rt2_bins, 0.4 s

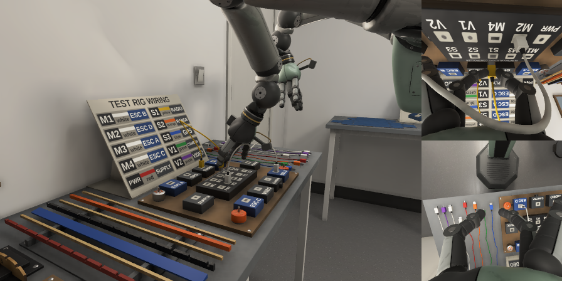R 411 -98 234, -35 3 -94, -10 99 7, 24, tips 0 -21 145, 23 103 129, 0 20 146, -23 102 129. L 527 182 83, 50 13 -85, -13 99 7, 10, tips 0 15 145, 23 -102 130, 0 -12 144, -23 -102 130. Base. Camera 75 834 317, 60 -77 -21, -79 -61 0

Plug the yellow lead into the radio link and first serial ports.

0 128 128 128 128 128 128 208 128 128 128 128 128 128 128 128 128 128 128 128 128 129 128 128 128 130 255 128 128 128 128 128 128 128 128 128 128 128 128 128 128 128
